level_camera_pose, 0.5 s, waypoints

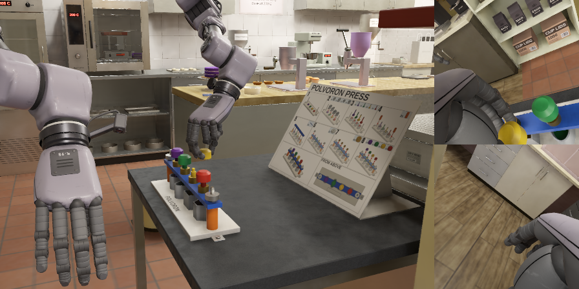R -171 273 495, 0 100 0, 36 0 -93, 96, tips 15 -12 123, 26 105 124, 5 106 125, -16 106 122, -40 102 103. L -30 262 940, 0 100 0, 69 0 72, 24, tips 15 -25 124, 22 -65 125, 5 -64 125, -12 -43 56, -28 -39 52. Base. Camera 397, 0 25 97, 100 0 0
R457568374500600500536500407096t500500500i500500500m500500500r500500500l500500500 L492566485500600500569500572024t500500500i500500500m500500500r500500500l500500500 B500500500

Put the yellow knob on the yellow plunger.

L486566474500600500569500572009t502476493i499512496m500512495l500501500
